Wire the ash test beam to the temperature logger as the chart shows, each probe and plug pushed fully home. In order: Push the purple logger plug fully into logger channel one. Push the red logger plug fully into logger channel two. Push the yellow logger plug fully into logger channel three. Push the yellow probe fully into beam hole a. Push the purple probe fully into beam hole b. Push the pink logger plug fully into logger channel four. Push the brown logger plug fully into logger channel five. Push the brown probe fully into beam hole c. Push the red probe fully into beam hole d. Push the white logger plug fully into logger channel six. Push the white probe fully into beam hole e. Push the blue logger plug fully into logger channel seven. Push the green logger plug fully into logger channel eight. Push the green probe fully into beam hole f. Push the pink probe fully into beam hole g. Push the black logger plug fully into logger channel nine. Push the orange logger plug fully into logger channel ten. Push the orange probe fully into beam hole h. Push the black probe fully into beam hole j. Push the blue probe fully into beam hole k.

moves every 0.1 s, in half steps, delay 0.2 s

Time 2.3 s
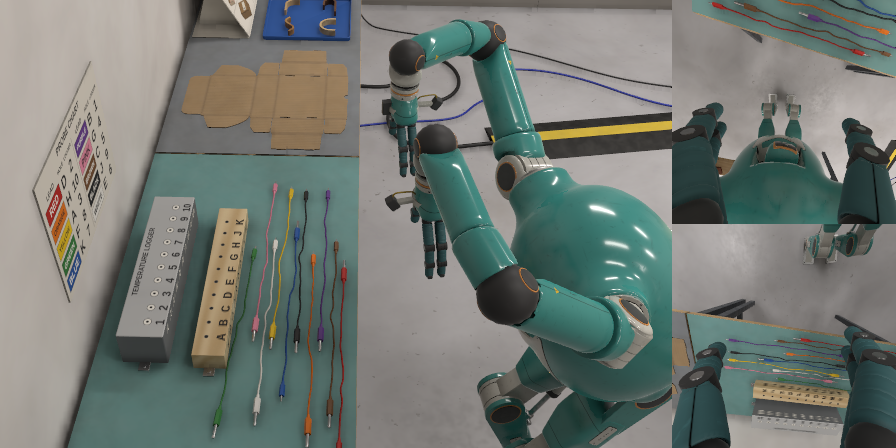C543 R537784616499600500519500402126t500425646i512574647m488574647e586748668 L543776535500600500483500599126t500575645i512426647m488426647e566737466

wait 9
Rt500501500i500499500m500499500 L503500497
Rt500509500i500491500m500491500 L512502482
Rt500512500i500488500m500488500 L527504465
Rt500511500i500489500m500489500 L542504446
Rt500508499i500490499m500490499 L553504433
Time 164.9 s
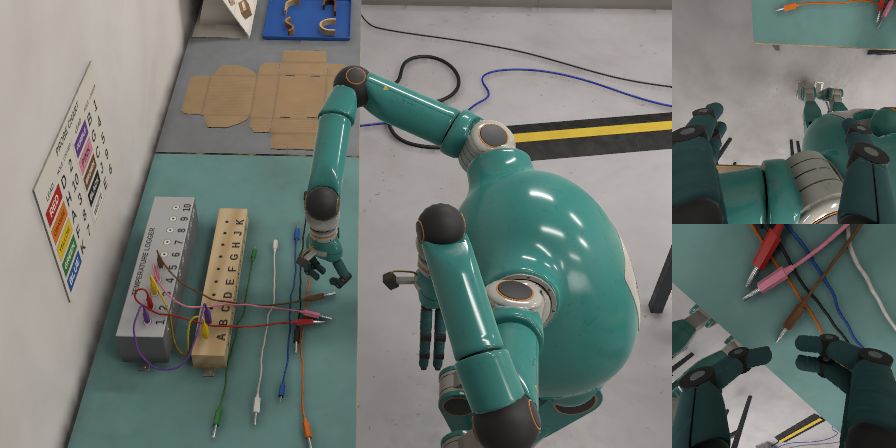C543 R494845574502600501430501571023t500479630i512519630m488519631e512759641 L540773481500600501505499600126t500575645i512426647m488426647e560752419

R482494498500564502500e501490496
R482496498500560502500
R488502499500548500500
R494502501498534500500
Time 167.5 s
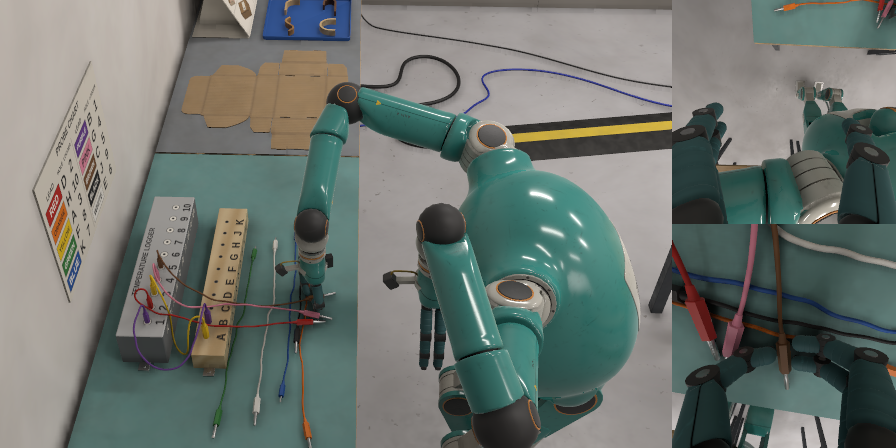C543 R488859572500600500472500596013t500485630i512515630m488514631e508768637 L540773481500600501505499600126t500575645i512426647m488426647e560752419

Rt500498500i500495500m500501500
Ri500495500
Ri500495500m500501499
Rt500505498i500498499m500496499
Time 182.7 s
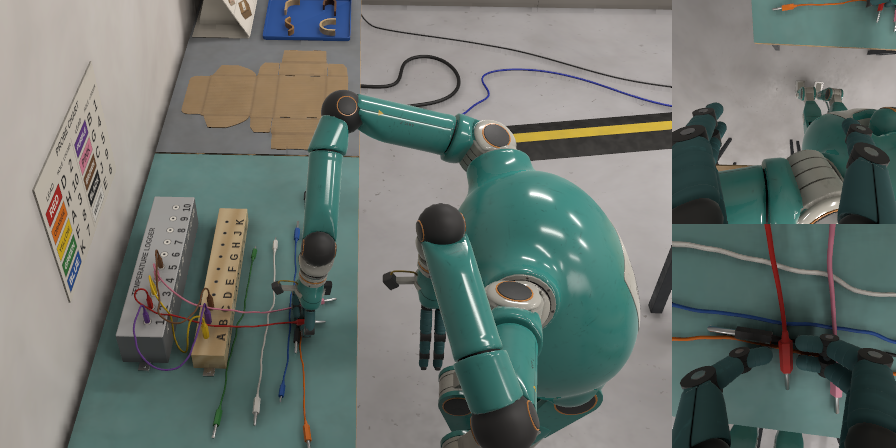C543 R482858552483598497482500598022t500480630i512519631m488519631e505759615 L540773480500600501505499600126t500575645i512426647m488426647e560752419

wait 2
Rt500505500i500495500m500494500
hold
Ri500495500
Rt500503500i500495500m500494500
Rt500503500i500495500m500494500
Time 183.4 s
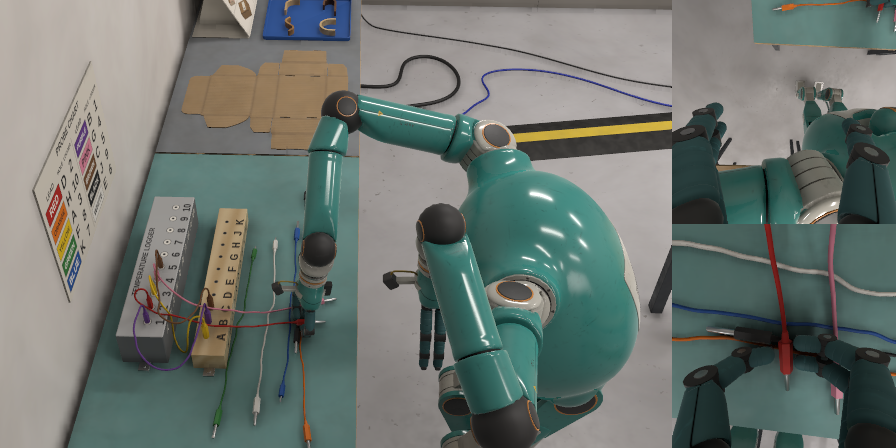C543 R482858552483598497482500598014t500484630i512515631m488515631e505759615 L540773481500600501505499600126t500575645i512426647m488426647e560752419

Ri500495500
Rt500503497i500497498m500497497
Rt500511492i500492494m500491494
Rt500517486i500486490m500486489
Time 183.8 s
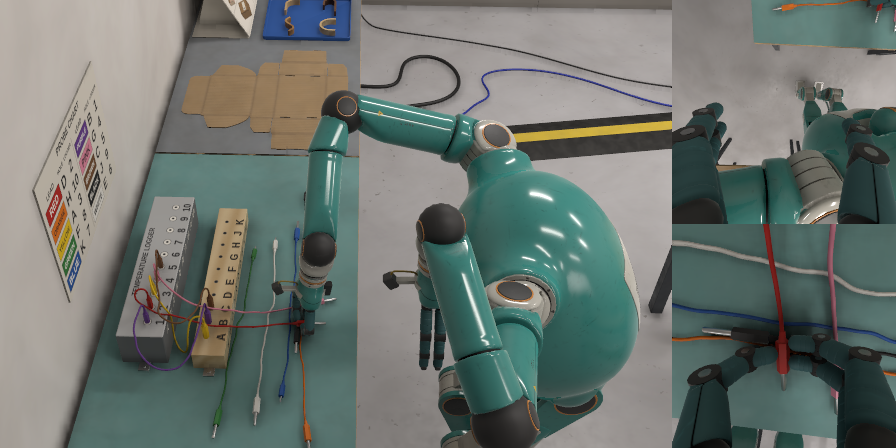C543 R482858552483598497482500598009t500485631i512512632m488511632e505758615 L540773481500600501505499600126t500575645i512426647m488426647e560752419

Rt500516489i500487492m500487492
Rt500516490i500486493m500486493
Rt500516489m500486492
Rt500517488i500486492m500485492
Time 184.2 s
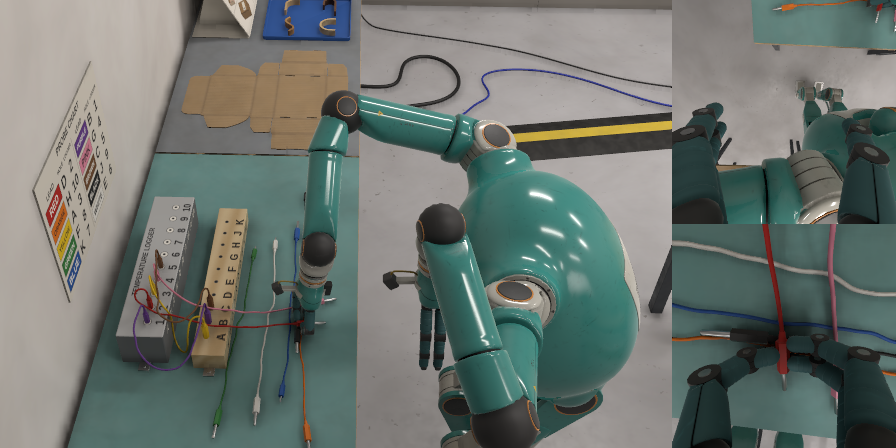C543 R482858552483598497482500598006t500487628i512511630m488510630e505758615 L540773481500600501505499600126t500575645i512426647m488426647e560752419

Ri500486491
hold
Rt500518487i500485491m500485491
hold
Rt500519486i500485490m500484490
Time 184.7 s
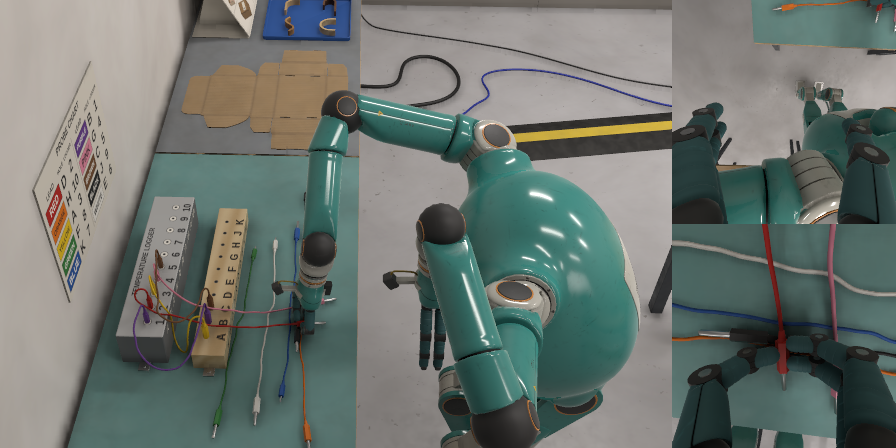C543 R482858552483598497482500598006t500487629i512510630m488510630e505758615 L540773481500600501505499600126t500575645i512426647m488426647e560752419

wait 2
R500490502
R498478501500498500500
R493454502498490501500
R488434505496482501500e515462532
R476418506491470504500e519464548
R462416505486458505500e519474558
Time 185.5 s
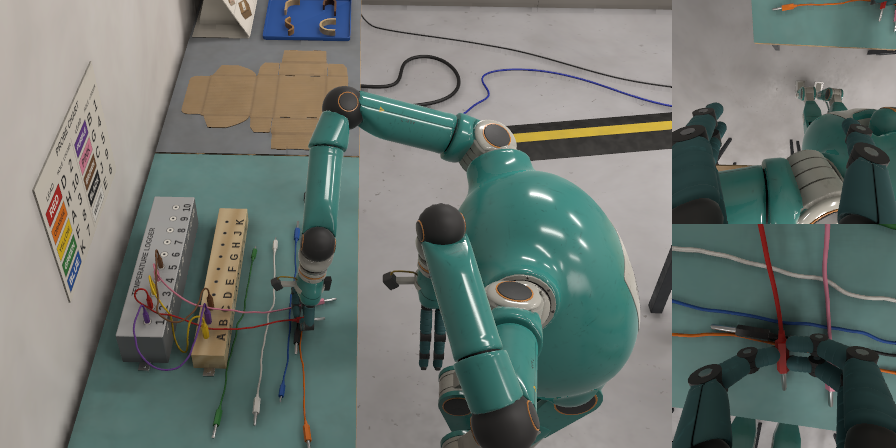C543 R481851553483598495477501597006t500487629i512510630m488510630e507753619 L540773480500600501505499600126t500575645i512426647m488426647e560752419

R446424503482452508500e514494559
R433430498479450511500e509512556
R430442500480450516500
R426444499478450521500
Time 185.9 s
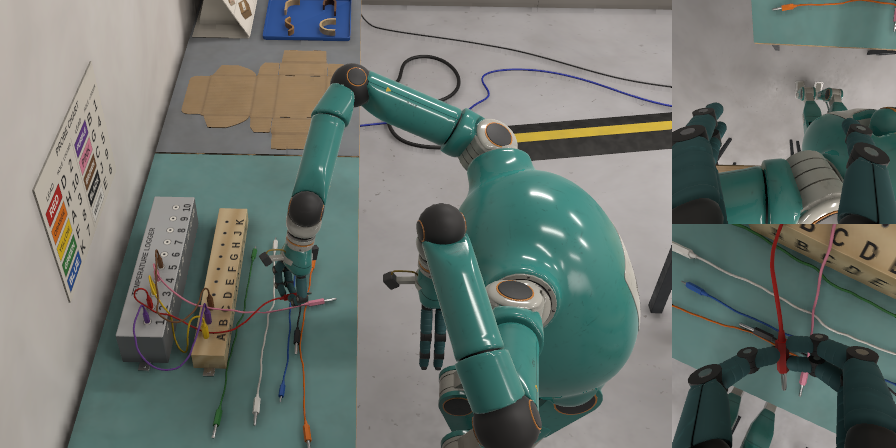C543 R472833553482596479448509585006t500487629i512510630m488510630e510751631 L540773481500600501505499600126t500575645i512426647m488426647e560752419

R428448499474450529500
R432450500475452533500
R437456505474454539500
R448466510473458543500
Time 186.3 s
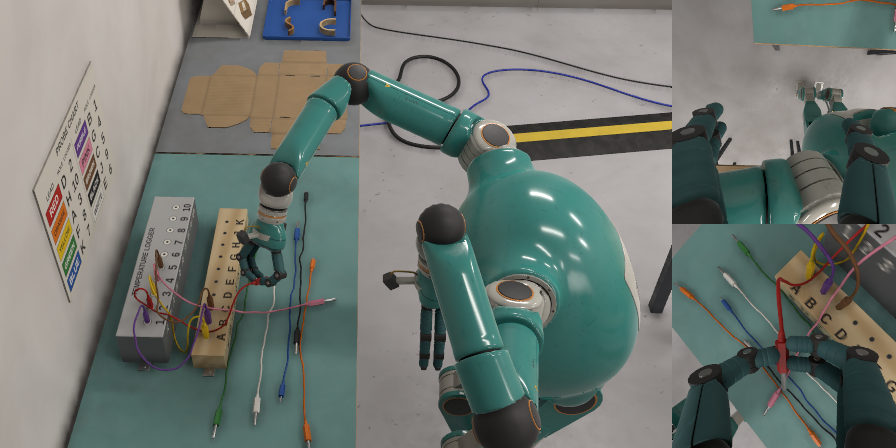C543 R456821553478587455419509558006t500487629i512510630m488510630e511759641 L540773480500600501505499600126t500575645i512426647m488426647e560752419

R466486531471468544500
R486504550465478543500
R505522565460494540500
R516532572457512535500
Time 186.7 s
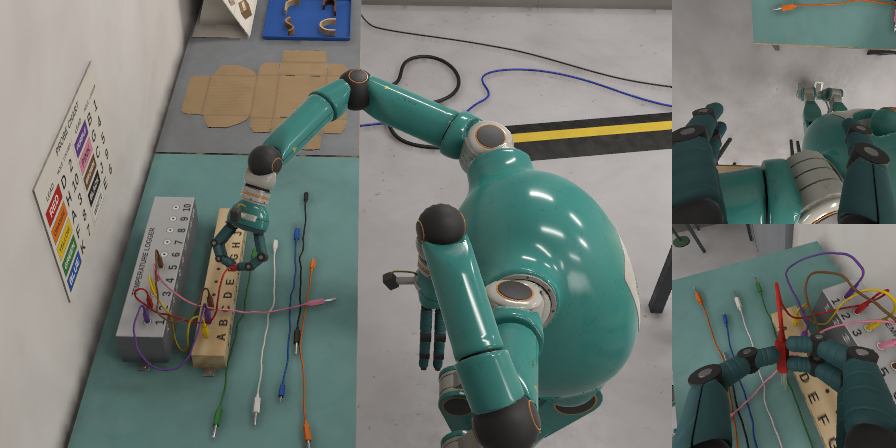C543 R446815557468566432406490534005t500487629i512510630m488510630e516773655 L540773480500600501505499600126t500575645i512426647m488426647e560752419

R518536568455528526500e569552579
R515534555453538517500t500519485m500485491e550518549
R503532532452542511500e515508514
R484530508454546510500e485530484
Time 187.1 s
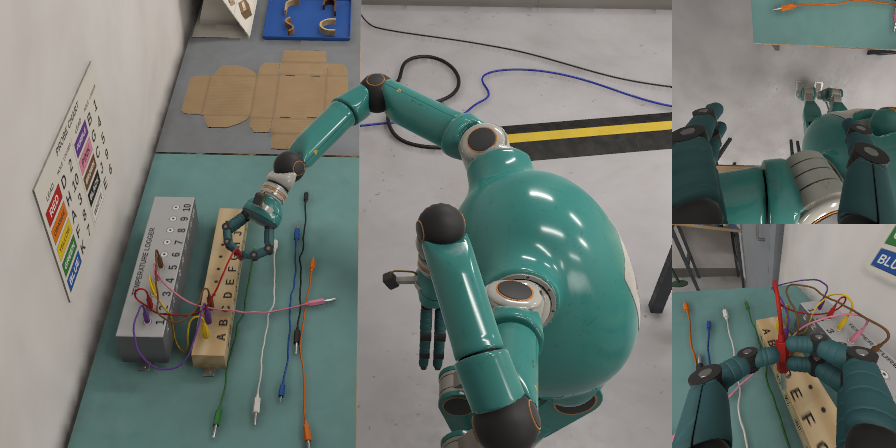C543 R449821572447533422415481550005t500487629i512510630m488510630e530783671 L540773481500600501505499600126t500575645i512426647m488426647e560752419

R463534485463542509500e462554460
R446532468471536507500
R445530462480524505500
R449522463491514504500
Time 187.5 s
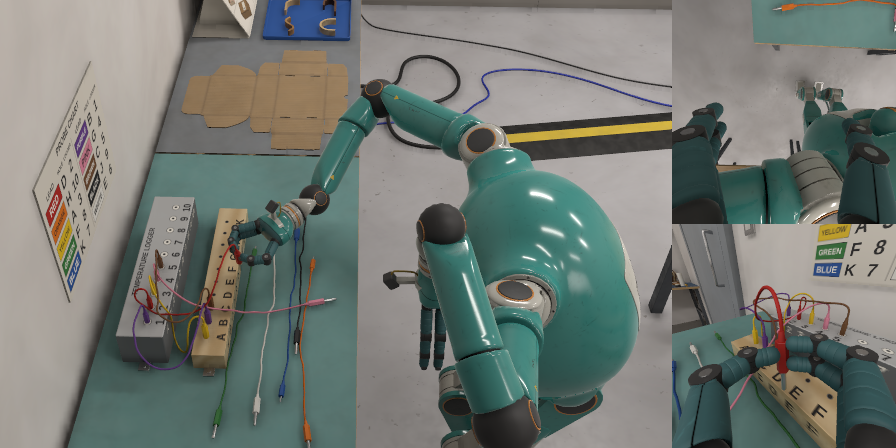C543 R443827572423506436436495577005t500488629i512510630m488510630e524793664 L540773481500600501505499600126t500575645i512426647m488426647e560752419

R461518472496506501500
R476512482
R488508491
hold
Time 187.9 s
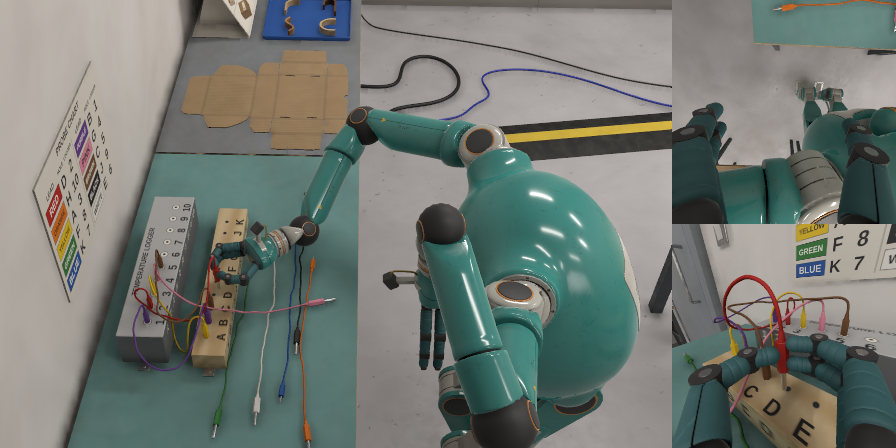C543 R433832566417500444444500583005t500487629i512510630m488510630e518800655 L540773480500600501505499600126t500575645i512426647m488426647e560752419

hold
hold
hold
R498502501502500500500
R495504503
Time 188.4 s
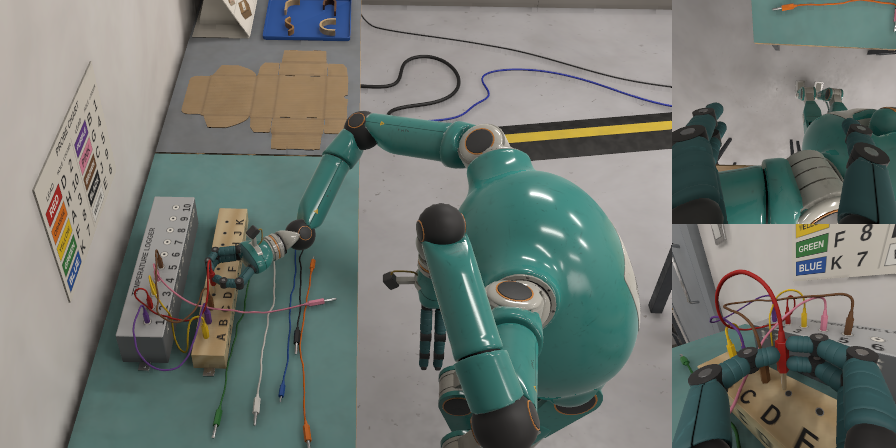C543 R432832565417500444444500583005t500487629i512510630m488510630e518800654 L540773481500600501505499600126t500575645i512426647m488426647e560752419

R496506501502500500500
R498506500
R500508500
R500510502
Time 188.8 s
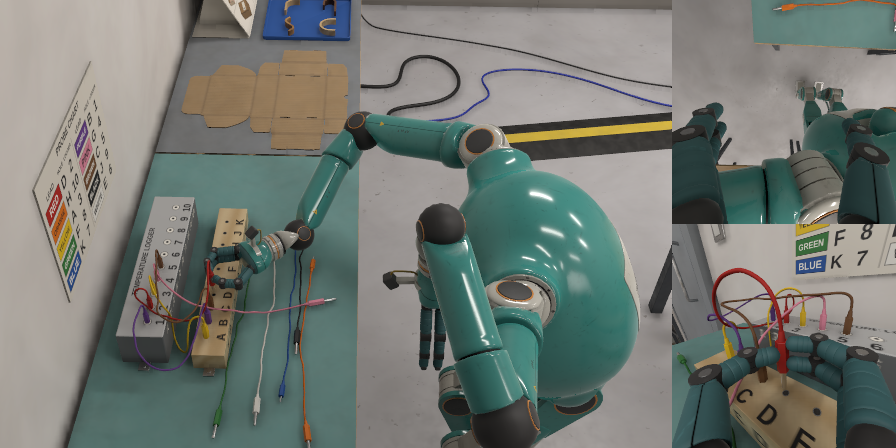C543 R431833565417500444444499583005t500487629i512510630m488510630e518801654 L540773481500600501505499600126t500575645i512426647m488426647e560752419

R500514502
R500516500
R500520500
R500522498
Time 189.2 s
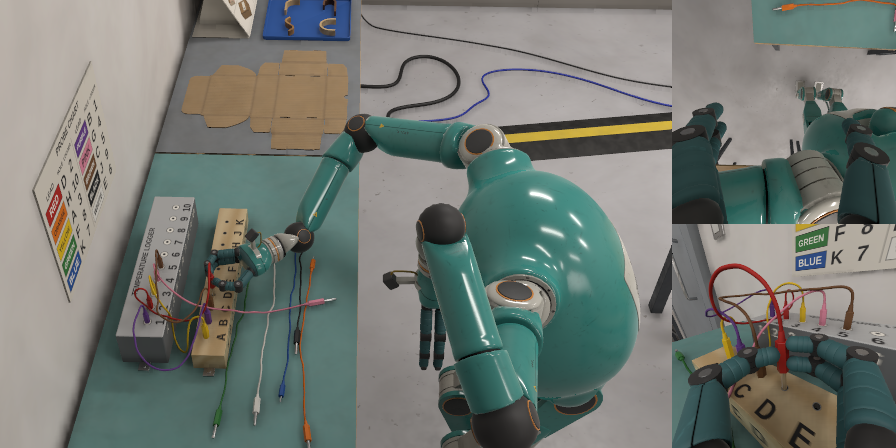C543 R431836566417500444444499583005t500487629i512510630m488510630e518802654 L540773481500600501505499600126t500575645i512426647m488426647e560752419

R500522498
R502526499500500500500
R500526498
R500530500
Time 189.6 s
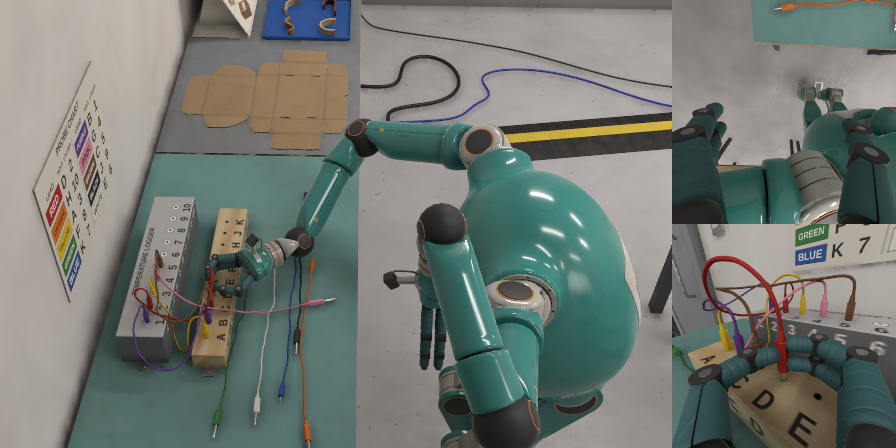C543 R431839566417499444444498583005t500487629i512510630m488510630e518805652 L540773481500600501505499600126t500575645i512426647m488426647e560752419

R502532499t500519484m500485493
R500534498
R500524498
R500524498
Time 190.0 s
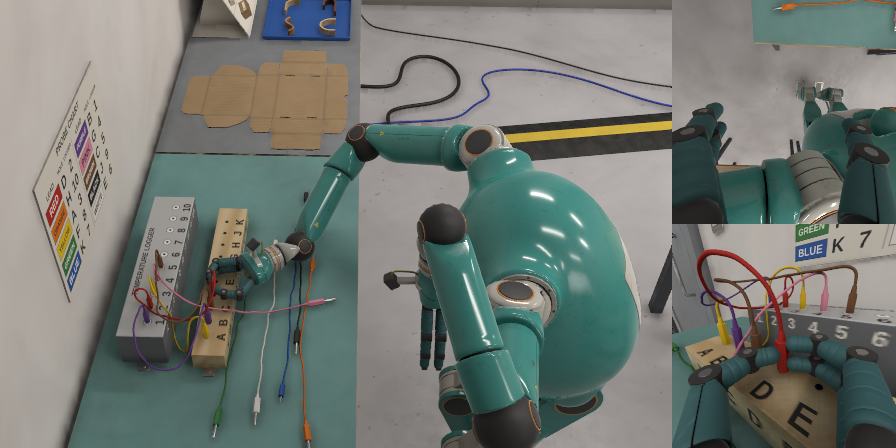C543 R431842566417499444444498583005t500487629i512510630m488510630e518808652 L540773481500600501505499600126t500575645i512426647m488426647e560752419

hold
Rt500518486i500484490m500484490
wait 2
R500516498t500510494i500492496m500491496
R500510498t500501500i500499500m500499500
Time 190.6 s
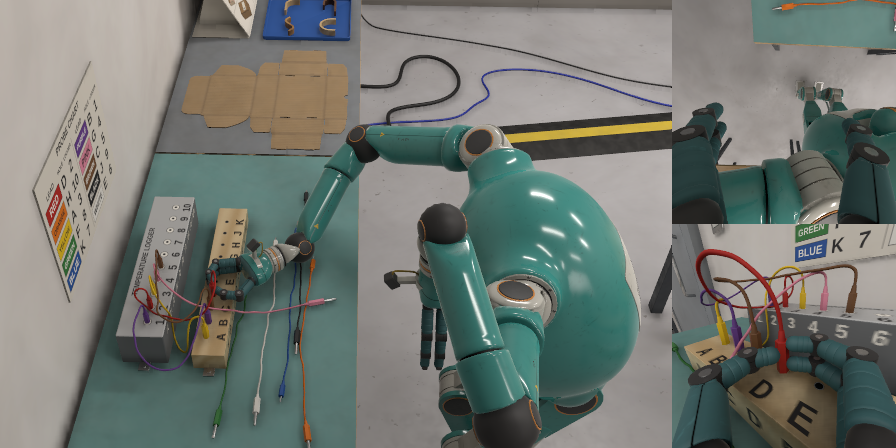C543 R431842566417499444444498583005t500487629i512510630m488510630e518808651 L540773481500600501505499600126t500575645i512426647m488426647e560752419

R500504498t500498500i500501500m500501500
R500500498t500497500i500503500m500503500
Rt500496500i500504500m500504500
Rt500493500i500508500m500508500
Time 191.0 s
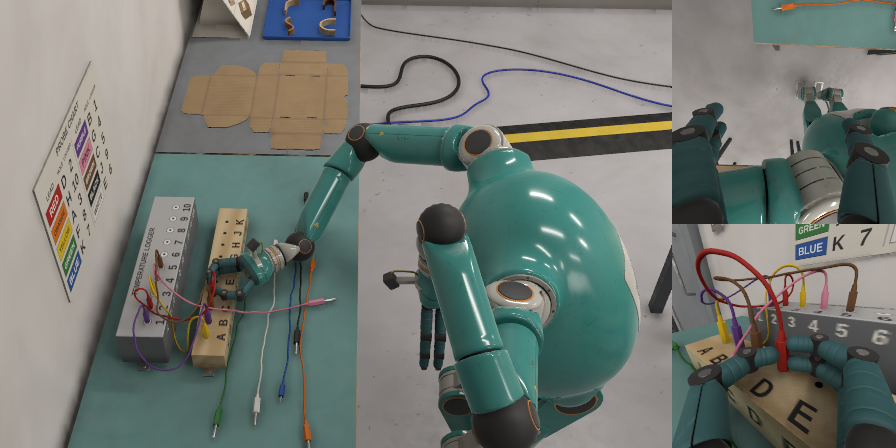C543 R431843566417500444444498583008t500486629i512511630m488511630e518807652 L540773481500600501505499600126t500575645i512426647m488426647e560752419

Rt500495500
R502498500t500497500i500504500
R509498506m500502500
R519496515e508486518
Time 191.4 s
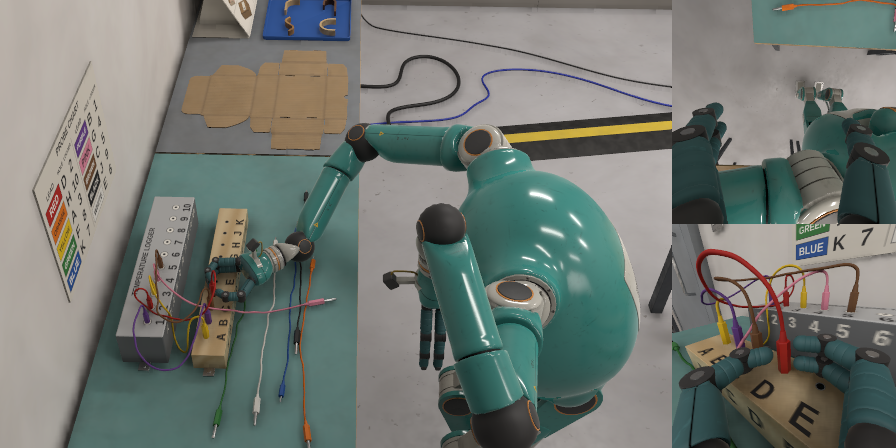C543 R431842565417500444444498583021t500480629i512518630m488518630e518807652 L540773480500600501505499600126t500575645i512426647m488426647e560752419

R533488526502498499500
R543474535507494498500
R547456544517484496500
R545436550526476494500
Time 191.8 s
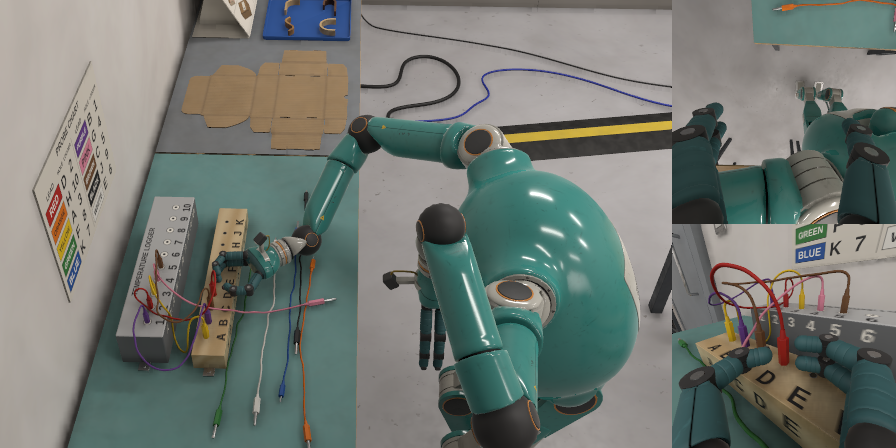C543 R438839571418502442442497582022t500480630i512518630m488519630e522802659 L540773481500600501505499600126t500575645i512426647m488426647e560752419

R539426553539468491500
R534426556548464487500
R531438561552464480500
R530460565556468474500
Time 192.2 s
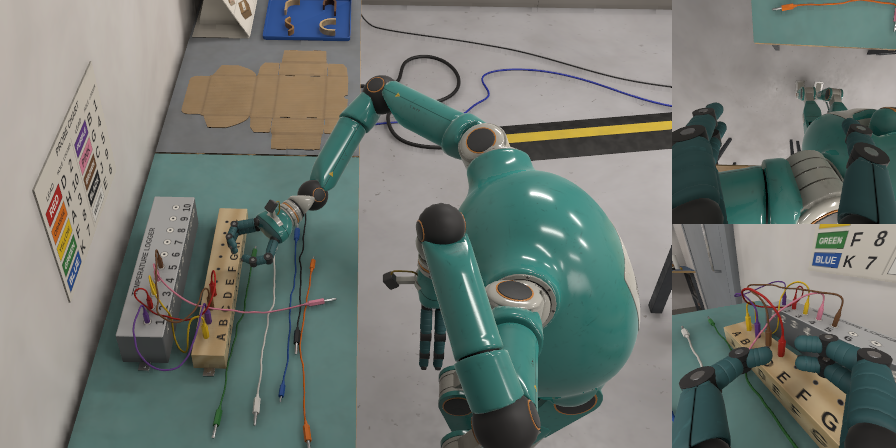C543 R447825581433525430426481564022t500480630i512518630m488519630e532779673 L540773481500600501505499600126t500575645i512426647m488426647e560752419

R531484569559472469500
R531502569559474467500
R529518567560476465500
R525528559561478468500
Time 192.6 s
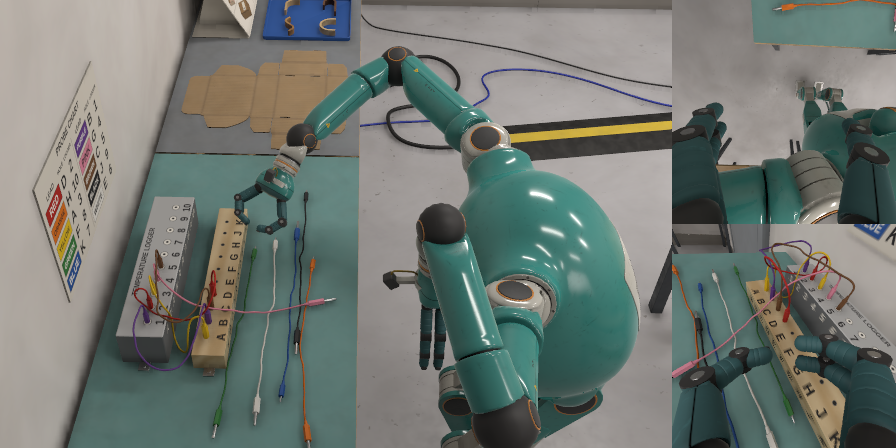C543 R455822596458565437410478538022t500480630i512518630m488519630e539767676 L540773481500600501505499600126t500575645i512426647m488426647e560752419

R521540548563478470500
R515552539564478472500
R511564531560482473500
R510568525555486476500
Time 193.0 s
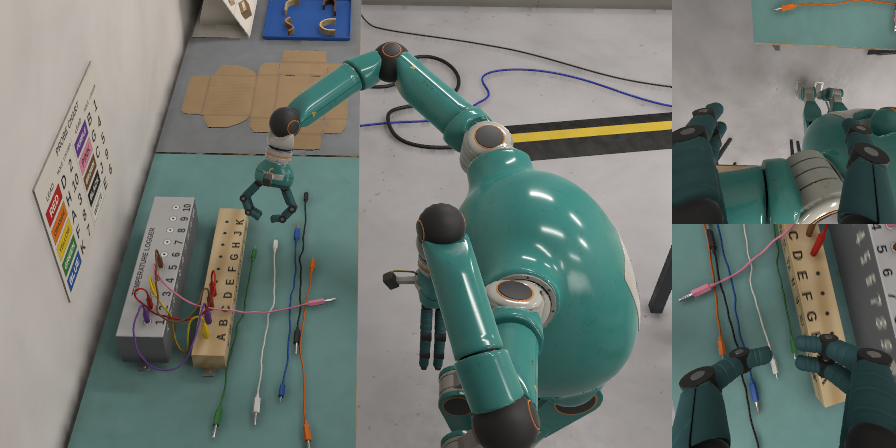C543 R461831608484594469402488514022t500480630i512518630m488519630e530763669 L540773481500600501505499600126t500575645i512426647m488426647e560752419

R509564521541488483500
R506550516527492490500e471506466
R506528510514498495500
R501508502
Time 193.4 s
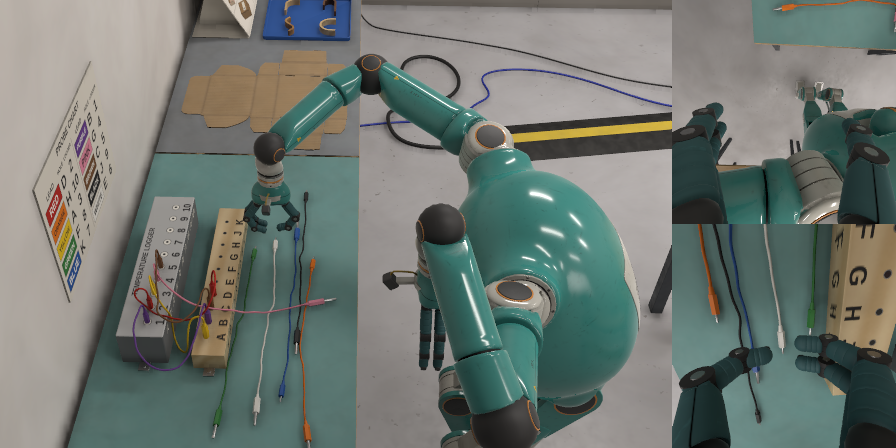C543 R463844613499600498400499503022t500480630i512518630m488519630e521765659 L540773480500600501505499600126t500575645i512426647m488426647e560752419

hold
hold
hold
R501522506500498500500
R502544511500496498500
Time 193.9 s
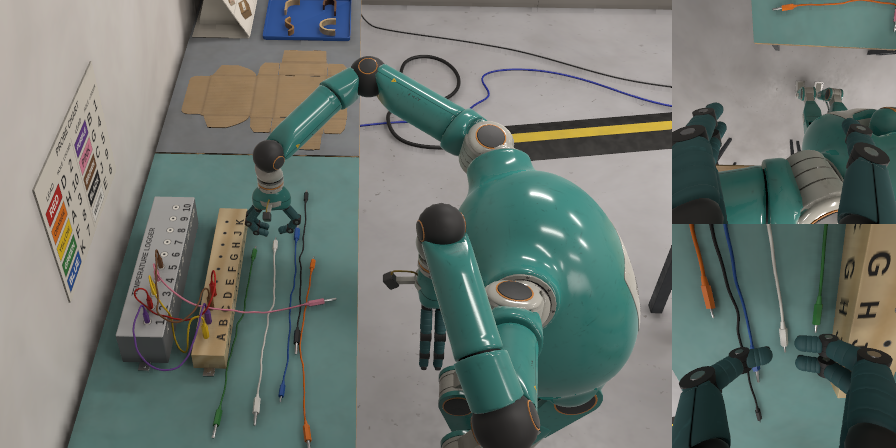C543 R464845613499600499400499504022t500480630i512518630m488519630e520765658 L540773481500600501505499600126t500575645i512426647m488426647e560752419

R502556511
R501554506500498500500
R500540498
R500522492
